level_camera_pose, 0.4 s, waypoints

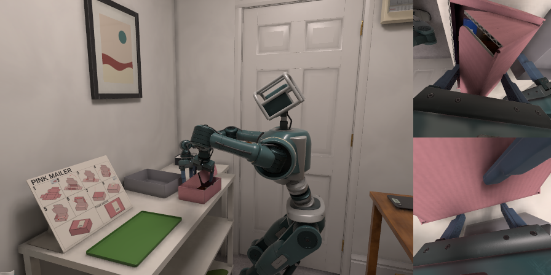R -114 504 1481, 7 97 -22, -42 -17 -89, 80. L -24 458 1415, -6 90 43, -87 -26 41, 92. Base. Camera 574, 0 17 99, 100 1 0
R471626620507597478458483411080 L494615604494590543413474541092 B500500500

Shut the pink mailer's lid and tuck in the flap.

R472626620509597477459482410080 L495618603504592539411485543090
